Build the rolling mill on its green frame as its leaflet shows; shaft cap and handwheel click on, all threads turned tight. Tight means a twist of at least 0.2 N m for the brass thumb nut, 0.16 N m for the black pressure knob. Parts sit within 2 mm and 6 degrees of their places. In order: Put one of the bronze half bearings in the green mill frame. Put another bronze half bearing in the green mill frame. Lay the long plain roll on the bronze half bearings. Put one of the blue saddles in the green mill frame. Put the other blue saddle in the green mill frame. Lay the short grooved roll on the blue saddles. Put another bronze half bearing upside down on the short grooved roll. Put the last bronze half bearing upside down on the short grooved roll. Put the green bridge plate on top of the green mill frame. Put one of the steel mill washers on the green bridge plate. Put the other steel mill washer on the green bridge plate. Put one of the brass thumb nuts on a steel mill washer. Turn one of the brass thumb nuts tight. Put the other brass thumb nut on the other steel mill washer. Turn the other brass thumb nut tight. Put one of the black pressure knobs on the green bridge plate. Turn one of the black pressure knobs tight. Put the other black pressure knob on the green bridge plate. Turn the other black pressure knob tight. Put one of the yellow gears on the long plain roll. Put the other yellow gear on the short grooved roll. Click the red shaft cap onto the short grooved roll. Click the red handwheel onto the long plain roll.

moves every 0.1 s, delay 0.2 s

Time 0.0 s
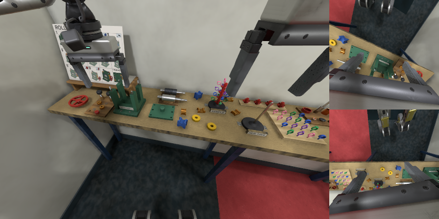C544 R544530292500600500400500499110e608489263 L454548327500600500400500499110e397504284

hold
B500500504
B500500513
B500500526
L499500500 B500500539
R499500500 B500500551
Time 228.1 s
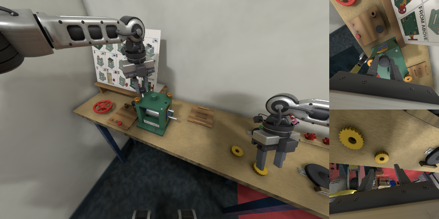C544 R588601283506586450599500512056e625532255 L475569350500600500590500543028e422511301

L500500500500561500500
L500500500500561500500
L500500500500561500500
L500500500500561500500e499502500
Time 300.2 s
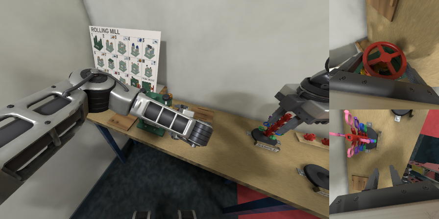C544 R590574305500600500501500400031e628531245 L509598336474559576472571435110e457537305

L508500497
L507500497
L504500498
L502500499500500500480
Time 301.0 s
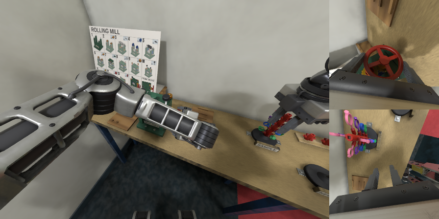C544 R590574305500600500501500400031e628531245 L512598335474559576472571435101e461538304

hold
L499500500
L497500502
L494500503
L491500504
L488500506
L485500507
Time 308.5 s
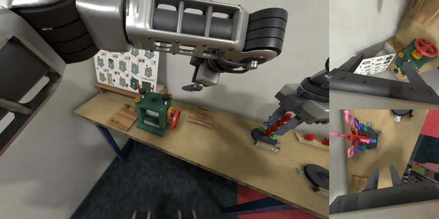C544 R590574305500600500501500400031e628531245 L520543342474559576472571435110e463504299

hold
hold
hold
hold
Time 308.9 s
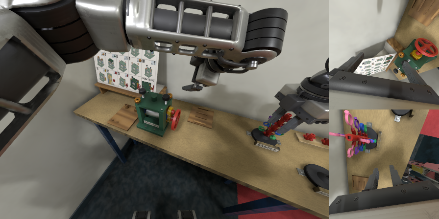C544 R590574305500600500501500400031e628531245 L520543342474559576472571435110e463504299

done
